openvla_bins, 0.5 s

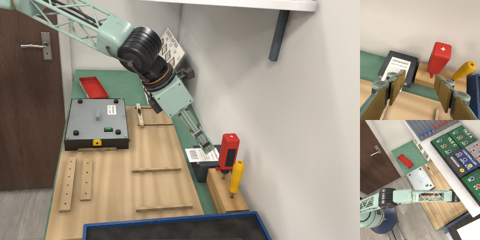R 64 56 1006, 48 66 58, 33 47 -82, 70. Base. Camera 739, 10 -86 -49

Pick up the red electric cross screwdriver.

152 137 110 134 151 133 101 128 128 128
